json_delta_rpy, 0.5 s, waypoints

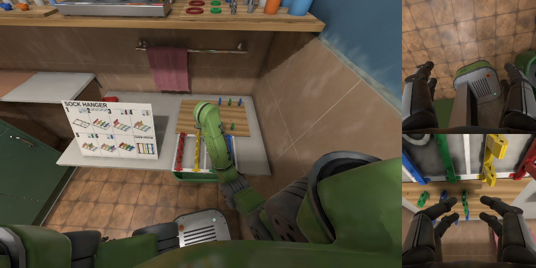R 545 -135 918, 49 -14 -86, 28 96 0, 41, tips 18 -29 146, 18 29 146, -18 29 146, -18 -29 147. L 83 440 684, 0 0 -100, 91 -42 0, 126, tips 18 74 147, 18 -74 147, -18 -74 147, -18 74 147. Base. Head -12 54. Camera 103 -14 1475, 57 -12 -81, -20 -98 0

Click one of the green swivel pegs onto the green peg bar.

{"right": {"position": {"x": 63.4, "y": -36.0, "z": -15.2}, "rotation": {"roll": -0.1, "pitch": -0.7, "yaw": -0.7}, "thumb": {"thumb_x": 0.0, "thumb_y": 0.5, "thumb_z": -0.1}, "index": {"index_x": 0.0, "index_y": -0.2, "index_z": 0.1}, "middle": {"middle_x": 0.0, "middle_y": -0.5, "middle_z": 0.2}, "ring": {"ring_x": 0.0, "ring_y": -0.3, "ring_z": 0.1}}, "left": {"position": {"x": 0.3, "y": -0.1, "z": 0.0}}}
